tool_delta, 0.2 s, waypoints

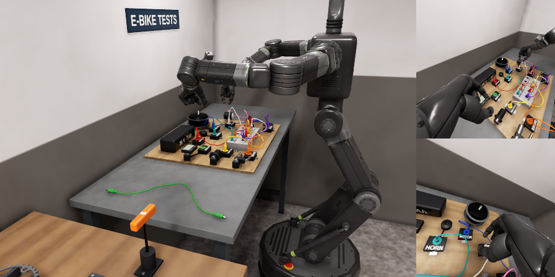R 91 420 1671, -10 99 -11, -72 0 69, 10, tips 15 29 124, 15 65 125, 7 44 74, -10 40 66, -22 39 60. L -31 307 1204, 45 82 36, 62 0 -78, 11, tips 15 -29 125, 15 -66 126, 6 -43 74, -10 -40 66, -22 -39 59. Base. Camera 1421, -1 35 94, 100 2 0

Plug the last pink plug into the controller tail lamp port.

R447543498501485484499t500500500i500499500m500500500r500500500l500500500 L500500500500500500501t500501500i500500500m500500500r500500500l500500500 B500500500
